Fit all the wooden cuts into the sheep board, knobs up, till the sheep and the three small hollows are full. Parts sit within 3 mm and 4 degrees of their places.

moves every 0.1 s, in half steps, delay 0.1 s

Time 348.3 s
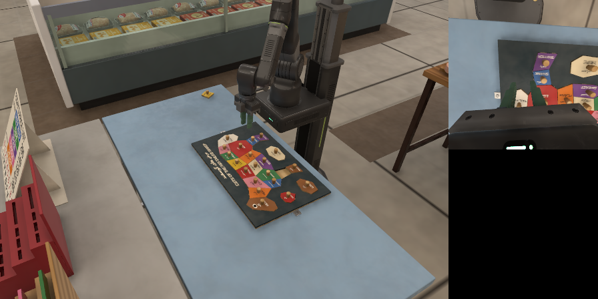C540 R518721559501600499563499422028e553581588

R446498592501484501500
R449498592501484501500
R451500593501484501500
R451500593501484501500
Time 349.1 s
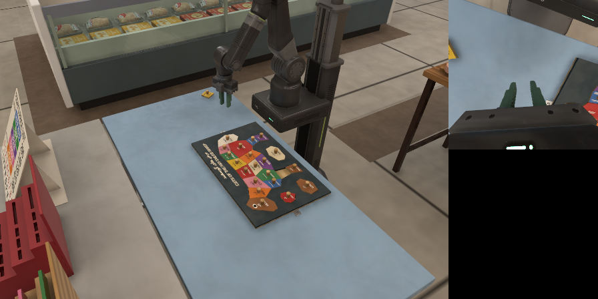C540 R496721600501600499579499439028e540581604

R453500596501484501500
R453500596503484503500
R453500596503484500500
R455500595503482500500
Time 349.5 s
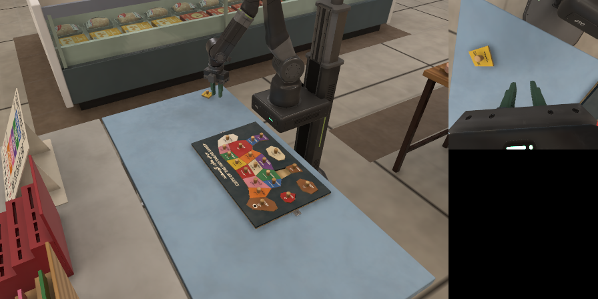C540 R488721618500600499585499448028e535582610

R455502592501482501500
R459508582501486501500
R465514568503488500500
R476520545503492500500
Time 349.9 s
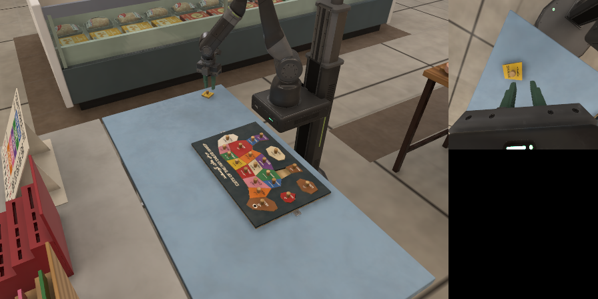C540 R478722638500600499591499459028e524586620

R487522524501496501500
R495514510501498501500
hold
hold
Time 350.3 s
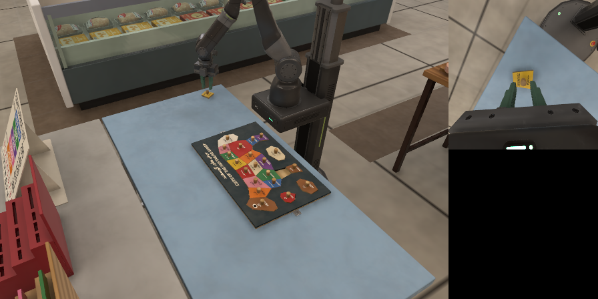C540 R476726642500600500592500461028e520588622

hold
hold
R503500497
hold
R503498497
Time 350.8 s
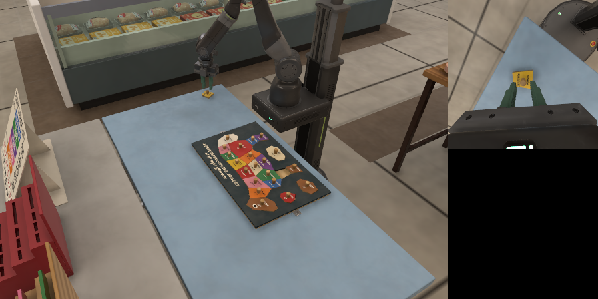C540 R476726641500600500592500461028e520588622

hold
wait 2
R500518500
R500534500
R500534500
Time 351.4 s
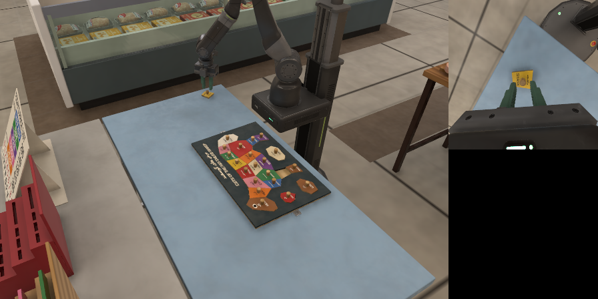C540 R476728641500600500592500461028e517590622

R500522500
R501512499
hold
hold
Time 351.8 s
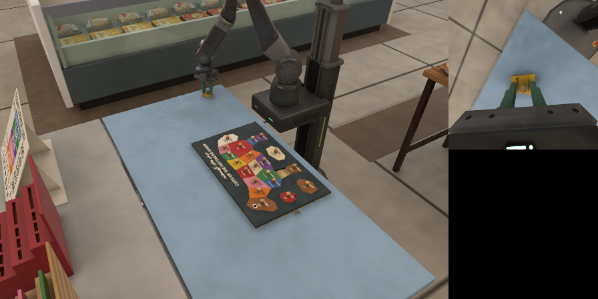C540 R476733641500600500592500461028e513592622

R501498499500500500472
hold
hold
hold
hold
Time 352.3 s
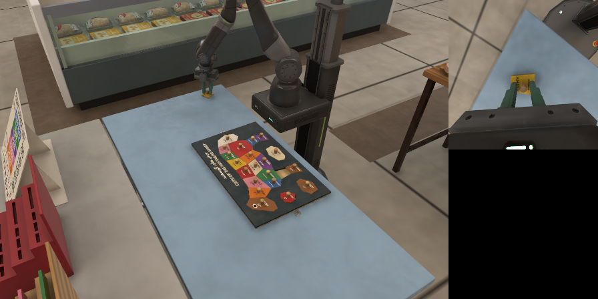C540 R476733641500600500592500461014e514592622

hold
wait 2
R501478499
R503454494500502500500
R516440471500512500500
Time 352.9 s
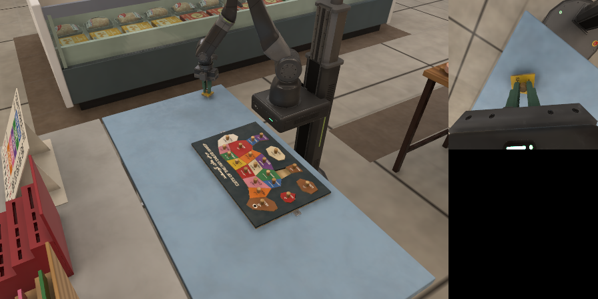C540 R476728641500600500592500461013e518589622

R528440446500524500500
R538452426500532500500
R544470415500534500500
R544484409500536500500
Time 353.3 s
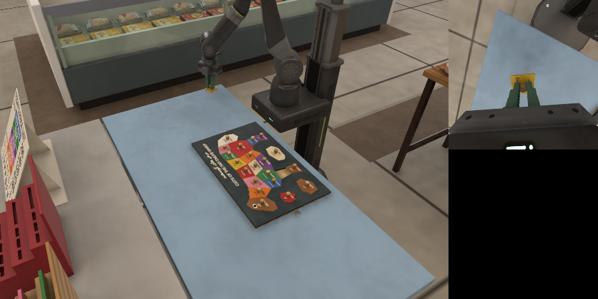C540 R484718626500600501581501442013e533582614

R542490411499538499500
R542494411499538499500
R544498409497536500500
R545500408497536500500
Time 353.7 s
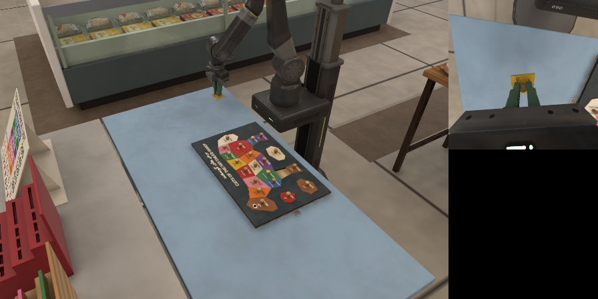C540 R493717607500600501562501422013e542580608

R545500408497538500500
R545500408500538500500
R545500408499536499500
R547500409497536500500
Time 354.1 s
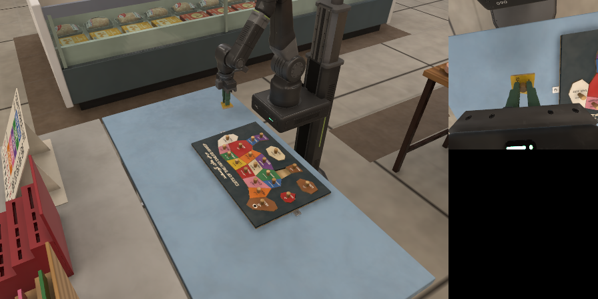C540 R503717587500600501538501407013e548579601

R547500409497538500500
R548500408499538499500
R548500408499538499500
R548500408499536499500
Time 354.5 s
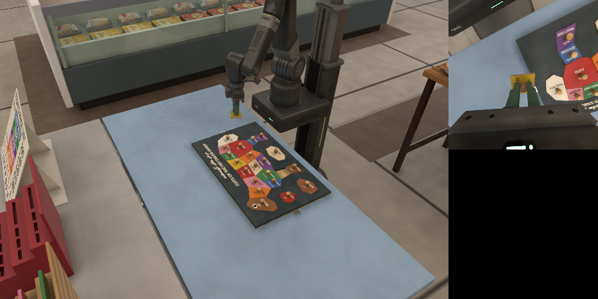C540 R513717567500600501510501401013e553579595

R548500408499536499500
R548502411499538499500
R548500411497538500500
R548500411497536500500
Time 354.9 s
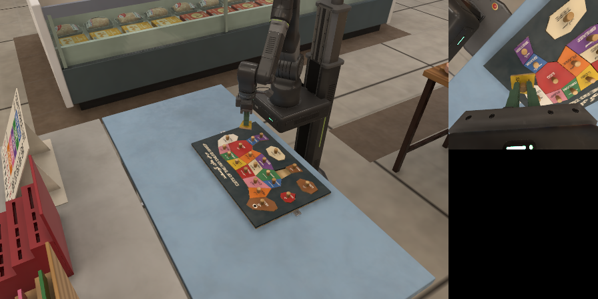C540 R524717548500600500482500402013e557581586

R548500411499536499500
R549502412499538499500
R548500414499538499500
R548500414500538500500
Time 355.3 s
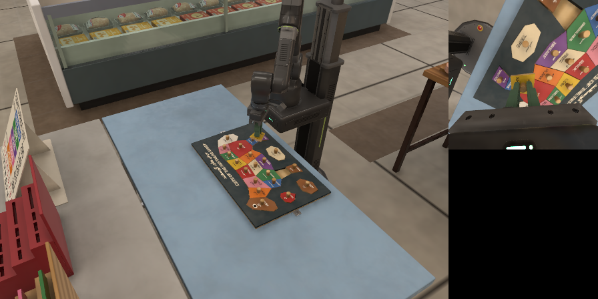C540 R533717531500600500459500409013e560583579

R546500415500538500500
R546500415497536500500
R548502417497536500500
R546506418499536499500
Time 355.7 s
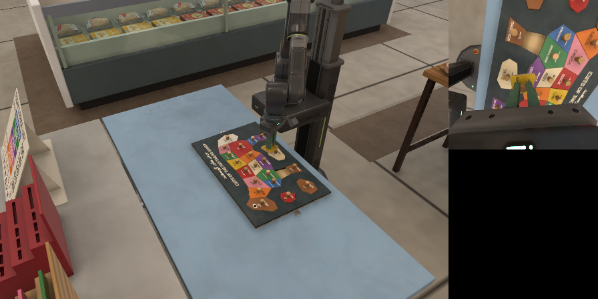C540 R545717510499600500432500426013e566589567

R543514421499536499500
R536528436500530500500
R527542456500520500500
R513542476497510500500
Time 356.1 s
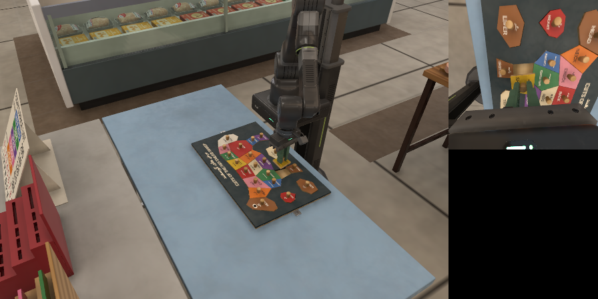C540 R553723495500600501418500443013e570596555

R504534493497504500500
R500518503
hold
hold
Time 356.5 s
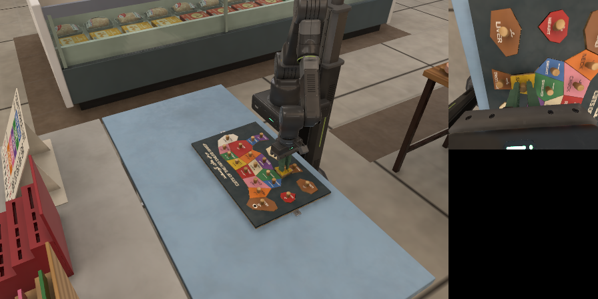C540 R553728494500600500417500444013e570598552

hold
hold
hold
R498498504
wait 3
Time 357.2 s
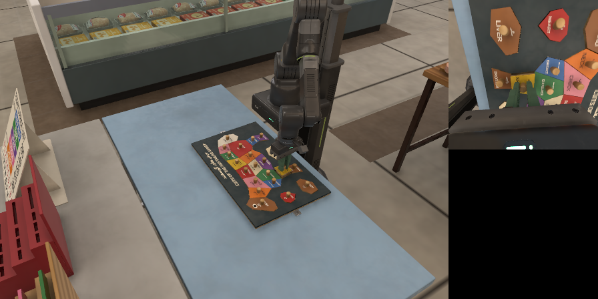C540 R553728495500600500417500444013e570598552

R499502501
R499506501500498500500
R500510500
R501512501
R500512503
